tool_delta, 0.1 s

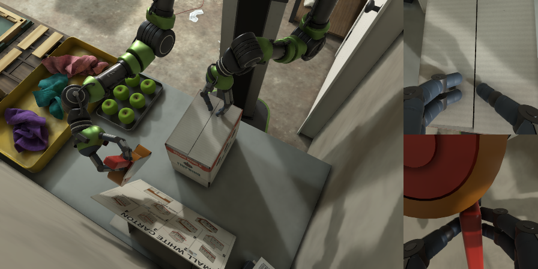R -225 729 269, 84 6 -54, 53 -32 79, 15, tips 0 -16 144, 12 17 146, -12 17 146. L 38 813 488, -11 89 -43, -85 15 51, 17, tips 0 16 144, 12 -19 146, -12 -18 145. Base. Camera 1062, -1 90 44, 100 1 0

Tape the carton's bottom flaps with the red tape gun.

R455506551499488506486t500531483i500473487m500476489 L498500504500500500506t500504501i500500500m500499501 B500500500
